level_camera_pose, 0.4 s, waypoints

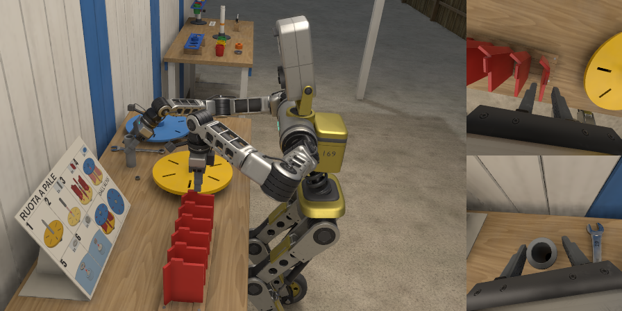R -370 826 1481, -64 74 -19, -29 0 96, 68. L -64 729 1092, 0 100 0, 5 0 100, 30. Base. Camera 1766, 3 50 87, 100 -6 0
R408707620436574481471500596068 L484682523500600500505500600030 B500500500

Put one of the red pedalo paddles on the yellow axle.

R408707620436574480471501596029
